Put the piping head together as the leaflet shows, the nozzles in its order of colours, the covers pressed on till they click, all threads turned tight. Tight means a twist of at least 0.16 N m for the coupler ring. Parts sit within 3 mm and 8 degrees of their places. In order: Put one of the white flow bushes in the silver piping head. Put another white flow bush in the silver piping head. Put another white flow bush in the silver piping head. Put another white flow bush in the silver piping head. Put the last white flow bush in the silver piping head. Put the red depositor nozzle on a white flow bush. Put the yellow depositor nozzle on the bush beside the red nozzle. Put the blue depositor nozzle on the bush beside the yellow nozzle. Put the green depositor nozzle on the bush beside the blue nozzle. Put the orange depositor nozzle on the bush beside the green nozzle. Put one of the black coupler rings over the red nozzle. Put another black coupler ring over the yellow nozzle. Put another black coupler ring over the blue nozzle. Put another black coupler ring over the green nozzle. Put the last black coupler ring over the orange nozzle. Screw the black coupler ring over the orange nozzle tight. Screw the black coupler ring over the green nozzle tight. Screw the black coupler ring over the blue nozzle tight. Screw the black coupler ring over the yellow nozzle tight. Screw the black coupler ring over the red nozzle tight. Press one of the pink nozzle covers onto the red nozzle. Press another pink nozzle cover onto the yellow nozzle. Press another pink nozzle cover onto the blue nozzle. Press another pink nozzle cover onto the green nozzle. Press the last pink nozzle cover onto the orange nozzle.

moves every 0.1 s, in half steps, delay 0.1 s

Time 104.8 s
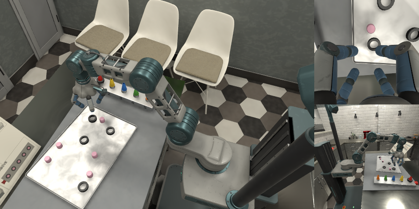C553 R432720417500600501408500461056t500463657i538500658m500538658r463500657e498640391

R500538488498490501500
R501516497
R501502502500500500500
hold
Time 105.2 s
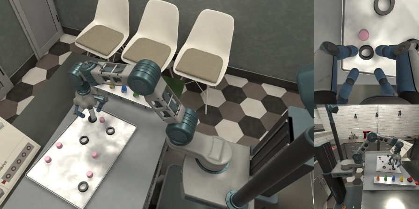C553 R432728413500600500412500453056t500463657i538500658m500538658r463500657e497641390

hold
R500522500
R500542500
R498550501
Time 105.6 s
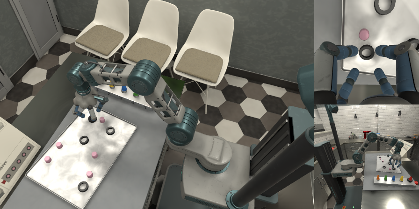C553 R432730413500600500412500453056t500463657i538500658m500538658r463500657e496642390

R500544500t500505500i495500500m500494500r505500500
R500528500
R500512500t500505500i495500500m500494500
Rt500505500i495500500m500494500r505500500
